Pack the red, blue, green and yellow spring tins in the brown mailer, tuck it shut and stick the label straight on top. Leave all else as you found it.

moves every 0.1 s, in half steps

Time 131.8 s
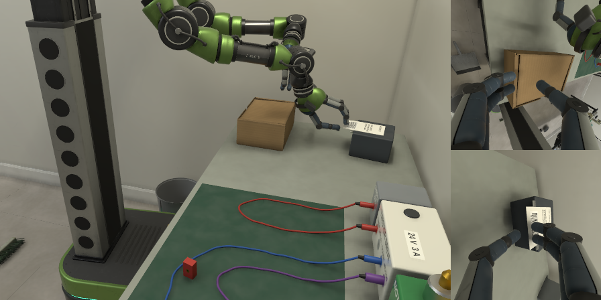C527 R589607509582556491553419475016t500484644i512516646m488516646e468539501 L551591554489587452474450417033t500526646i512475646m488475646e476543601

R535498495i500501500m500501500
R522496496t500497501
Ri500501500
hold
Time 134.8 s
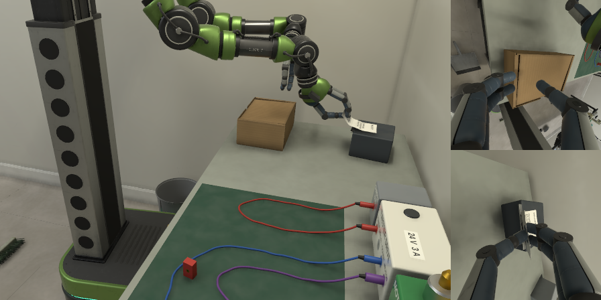C527 R589599509582557491553419476000t500495642i512506646m488507645e467540501 L551591554489587452474450417033t500526646i512475646m488475646e476543601

R415428520497496493500t500514493i500482490m500484492
R390442532495496487500
R372460541493494481500i500482490m500484491
R362478547491492478500
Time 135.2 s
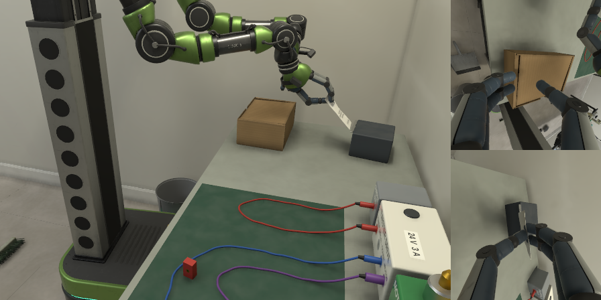C527 R574589513585552492549416478000t500495642i512506646m488507645e450549501 L551591554488587452474450417033t500526646i512475646m488475646e476543601

R359488552491492476500
R357492553490490474500
R360494554490490474500
R359496552490490474500
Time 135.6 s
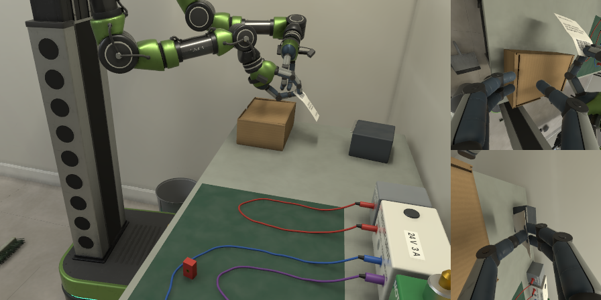C527 R552587522591540494539409485000t500495642i512506646m488507645e425555498 L551591554489587451474450417033t500526646i512475646m488475646e476543601

R361494551490492474500
R376494546493492477500
R400494536495494481500
R433496526497494486500
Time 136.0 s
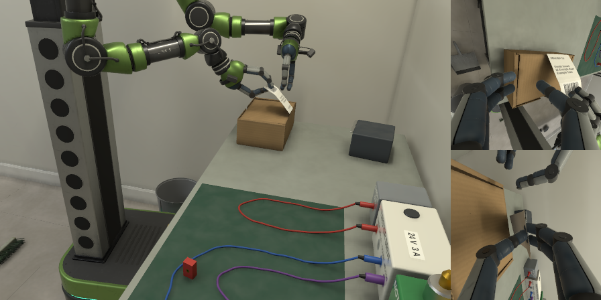C527 R534586529596529496529405490000t500495642i512506646m488507645e406555491 L551591554489587452474450417033t500526646i512475646m488475646e476543601

R463500514
R483500506499498496500
Rt500514493i500481489m500483491 L498498501
hold
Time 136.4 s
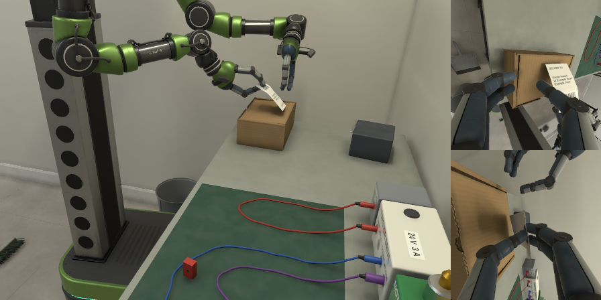C527 R528586531597525497524403492000t500495642i512506646m488507645e403555488 L551591554489587452474450417033t500526646i512475646m488475646e476543601

hold
R497512499504500505500
R497524499510498509500
R497534499513498516500
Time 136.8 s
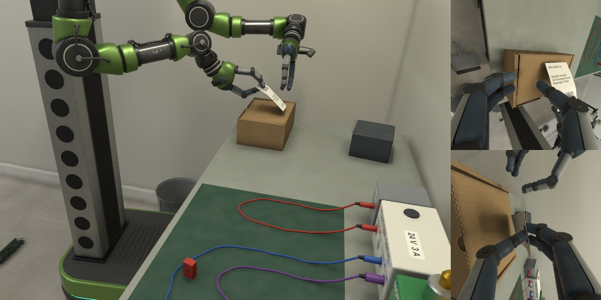C527 R527587531596527498526404491000t500495642i512505646m488507645e403555488 L551591554489587452474450417033t500526646i512475646m488475646e476543601

R496536500515498522500 L497500497
R492534501515500528500 L491500478
R491530504514500531500 L483500455
R489526504514500535500t500513494 L475500428
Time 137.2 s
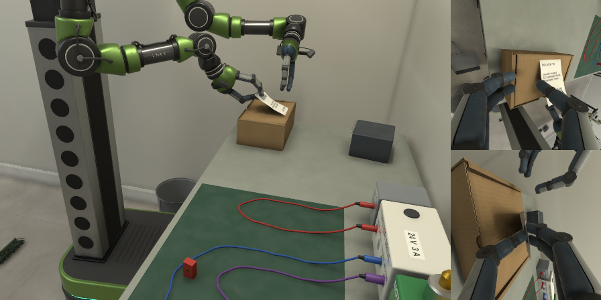C527 R527593531592540501539410483000t500495642i512505646m488507645e404555490 L550591551489587452474450417033t500526646i512475646m488475646e475544600

R490524502513500538500 L467502410
R492522501513500540500 L463502399
R496520501513500538500 L462504395
R498516501510500532500 L462510397
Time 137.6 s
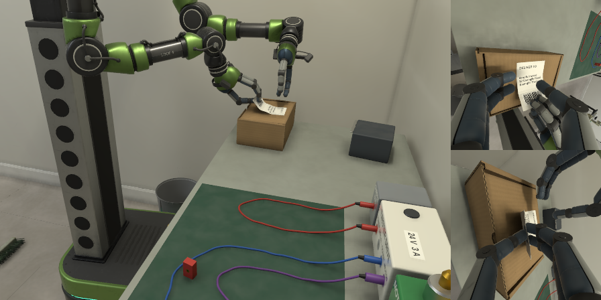C527 R525598532582558504557421477000t500495642i512505646m488507645e410556493 L545592536489587452474451417033t500526646i512475646m488475646e472545595

R498510501507498525500 L465518404
R498506501505498518500 L473532431
L482544460
L492546484
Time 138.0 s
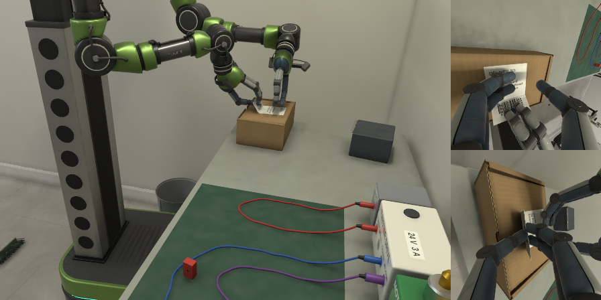C527 R525600532574567507566429475000t500495642i512505646m488507645e414556495 L541596523488587452474451417033t500526646i512475646m488475646e470545591

L494542496
L497528499
Rt500513494i500480488 Lm500498501
Li500495502m500496502
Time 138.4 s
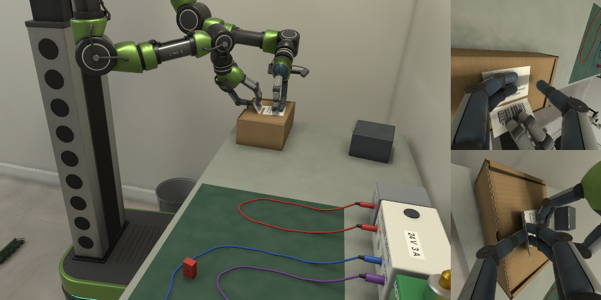C527 R525600531574567507566429475000t500495643i512505646m488507645e414556495 L541600523489587452474451417029t500526646i512480645m488480644e471545591

Lm500494503
Li500492503m500492503
Li500491504m500491504
Rt500507497i500490495m500491496 Li500490504m500490504
